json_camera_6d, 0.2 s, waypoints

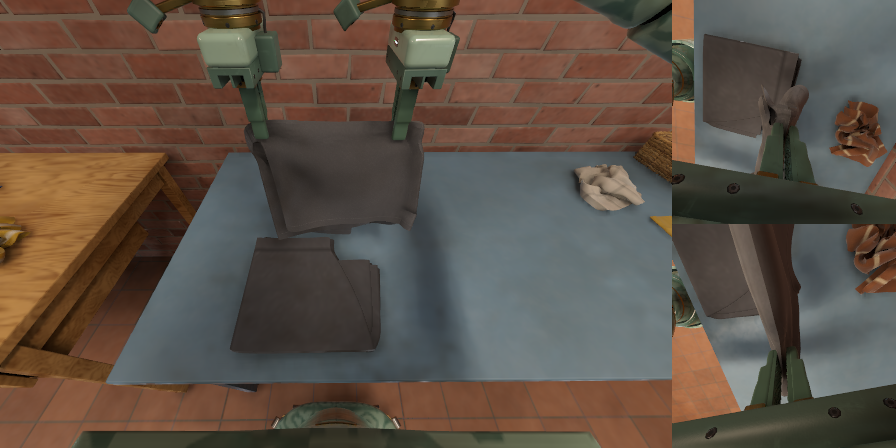R 97 -148 348, 1 65 76, -2 -76 65, 8. L -115 -148 345, 0 65 76, 0 -76 65, 4. Base. Head 0 50. Camera 505, 0 -64 -77
{"right": {"position": [0.097, -0.148, 0.348], "rotation": [-1.000, 0.020, -0.007, -0.020, -0.760, 0.650], "gripper": 0.008}, "left": {"position": [-0.115, -0.148, 0.345], "rotation": [-1.000, 0.003, 0.003, -0.001, -0.760, 0.649], "gripper": 0.004}, "base": [0.000, 0.000, 0.000], "head": [0.001, 0.872]}

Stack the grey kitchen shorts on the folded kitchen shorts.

{"right": {"position": [0.098, -0.148, 0.348], "rotation": [-1.000, 0.016, -0.010, -0.019, -0.760, 0.650], "gripper": 0.005}, "left": {"position": [-0.114, -0.148, 0.345], "rotation": [-1.000, 0.005, -0.005, -0.007, -0.758, 0.652], "gripper": 0.006}, "base": [-0.002, 0.044, 0.000], "head": [-0.015, 0.877]}
